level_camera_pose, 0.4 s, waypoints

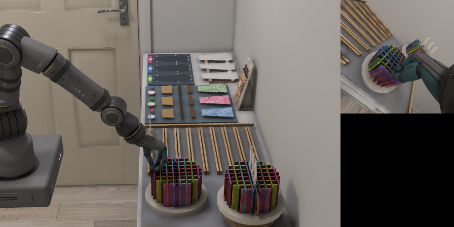R -47 885 1283, 0 100 0, 100 0 3, 0, tips 12 35 105, 18 43 106, 4 45 105. Base. Camera 1811, 0 49 87, 100 0 0
R488721571500600500600500503000t500500500i500500500m500500500 B500500500

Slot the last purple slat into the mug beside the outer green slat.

R488725570t501502500i500497499
